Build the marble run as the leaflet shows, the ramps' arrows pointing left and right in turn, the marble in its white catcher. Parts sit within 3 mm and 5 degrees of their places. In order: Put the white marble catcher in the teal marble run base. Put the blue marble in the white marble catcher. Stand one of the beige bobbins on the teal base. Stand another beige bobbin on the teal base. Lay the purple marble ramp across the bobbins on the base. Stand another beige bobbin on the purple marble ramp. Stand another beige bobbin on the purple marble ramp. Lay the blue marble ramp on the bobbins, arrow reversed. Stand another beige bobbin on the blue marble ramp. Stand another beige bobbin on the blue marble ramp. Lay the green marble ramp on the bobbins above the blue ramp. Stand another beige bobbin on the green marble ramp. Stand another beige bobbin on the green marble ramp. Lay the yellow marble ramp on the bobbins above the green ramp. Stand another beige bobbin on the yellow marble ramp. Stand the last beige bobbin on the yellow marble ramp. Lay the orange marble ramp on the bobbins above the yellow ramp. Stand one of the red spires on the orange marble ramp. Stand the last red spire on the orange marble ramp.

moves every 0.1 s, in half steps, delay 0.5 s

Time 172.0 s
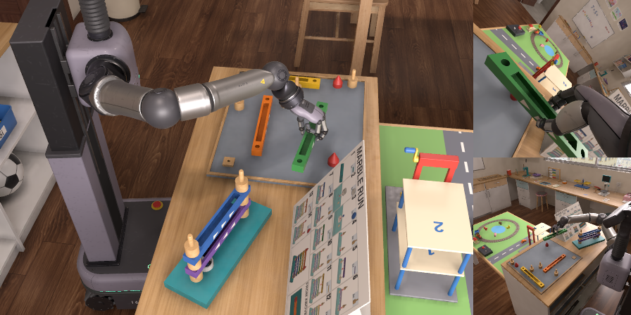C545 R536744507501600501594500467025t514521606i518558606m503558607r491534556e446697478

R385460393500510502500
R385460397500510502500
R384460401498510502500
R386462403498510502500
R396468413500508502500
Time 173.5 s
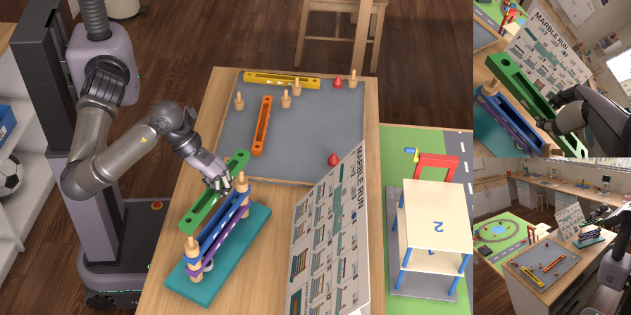C545 R480728450500600500588500453025t514521606i518558606m503558607r491534556e401732460

hold
hold
R503498505
hold
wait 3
R500508500
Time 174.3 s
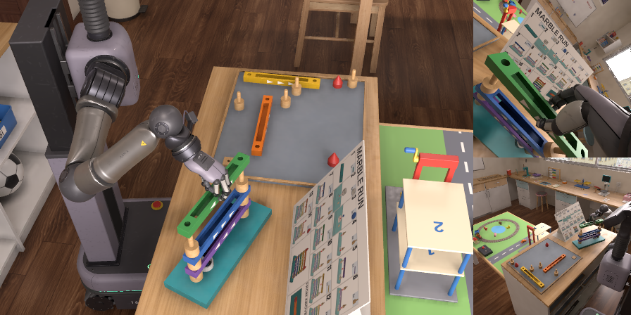C545 R480730449500600500588500452025t514521606i518558606m503558607r491534556e400732460

R500518500
R500520500498498502500
R502516502
hold
R500502502500500500500
R500500502
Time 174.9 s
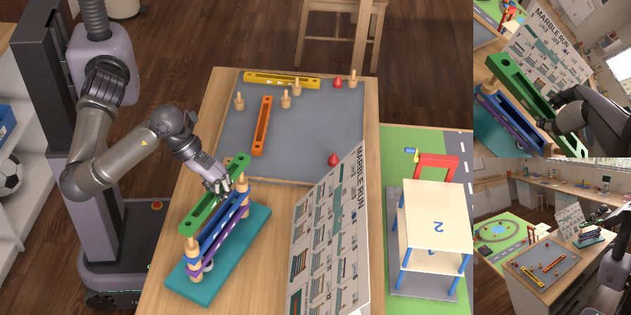C545 R480730450500600500588500452025t514521606i518558606m503558607r491534556e400733460

R500498502
hold
hold
R500498502
R498500502502500498500
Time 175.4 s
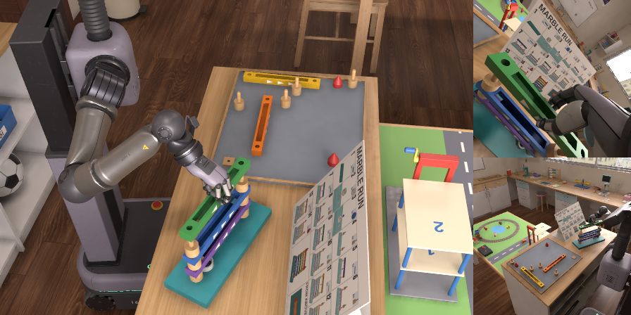C545 R480733449500600499588500452025t514521606i518558606m503558607r491534556e399734460

R498504502
R500508502
R499512504
R499512504
R500512502
R500512502
R500514502
R502514502
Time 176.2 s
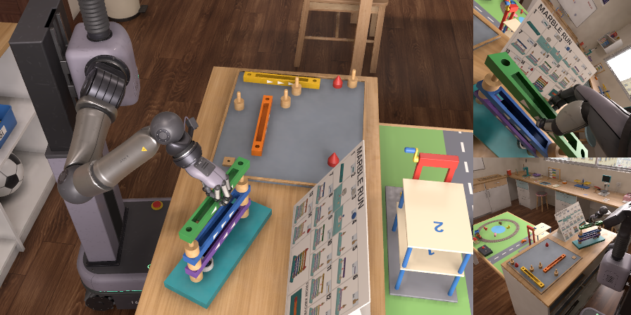C545 R480734449501600501588500452025t514521606i518558606m503558607r491534556e398735461

R502512502
R500512502
R500512502
R500514502
R502512502
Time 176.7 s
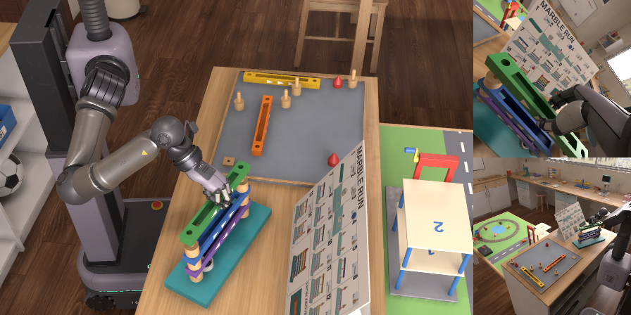C545 R480738449500600501588500452025t514521606i518558606m503558607r491534556e397736461

R502512502
R500512502
R500512502
R500510502
hold
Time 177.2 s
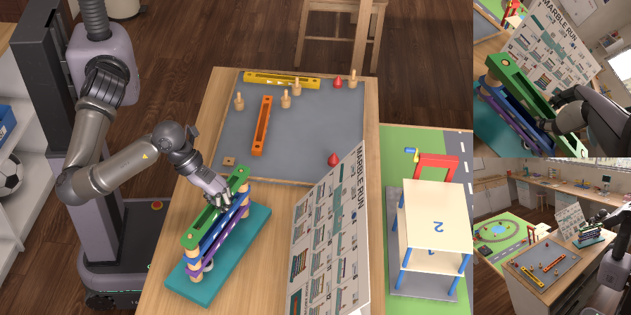C545 R480741449500600501588500452025t514521606i518558606m503558607r491534556e396738461

hold
Rt498504499
Rt499502499i500496499m500496499
Rt500501500i500501500m500501500
Rt500501500i500503500m500503500
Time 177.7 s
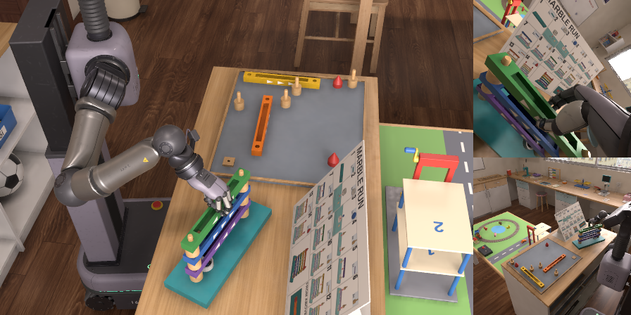C545 R480743449501600500588500452025t514521606i518558606m503558607r491534556e395739462

Rt500499500i500504500m500504500
Rt500497500i500504500m500504500
R500496502t500493499i500507499m500507499
R500482502t500493499i501507500m501508499
R503464507t499495499m502505499
